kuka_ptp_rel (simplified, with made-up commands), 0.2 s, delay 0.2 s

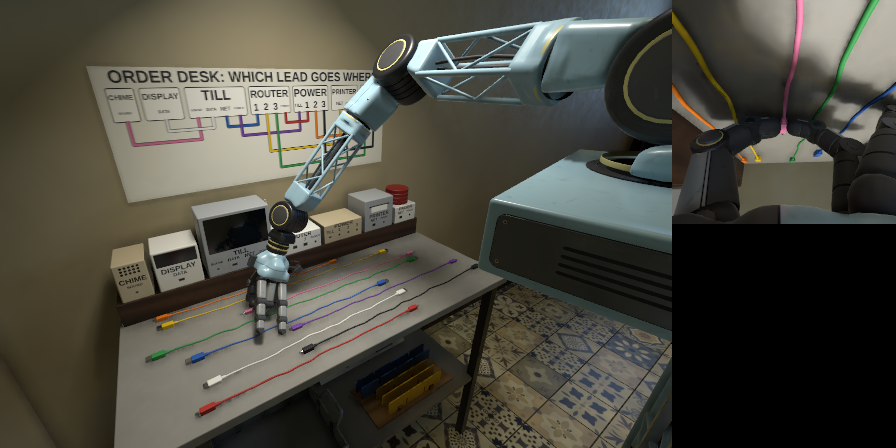R joints 18 83 37 88 -27 17 -154, 742 234 807, 4 49 -87, -98 18 6, 6, tips 0 -16 158, 30 125 157, 0 13 161, -30 123 158. Torso joints 734. Base. Camera 67 530 1366, 68 -62 -40, -68 -73 -2

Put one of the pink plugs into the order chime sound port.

GRIP(0.0)
SET_thumb({thumb_x 0.0, thumb_y 1.7, thumb_z 0.2})
SET_index({index_x 0.0, index_y -4.6, index_z 4.5})
SET_middle({middle_x 0.0, middle_y -1.8, middle_z -0.6})
SET_ring({ring_x 0.0, ring_y -2.6, ring_z 2.5})
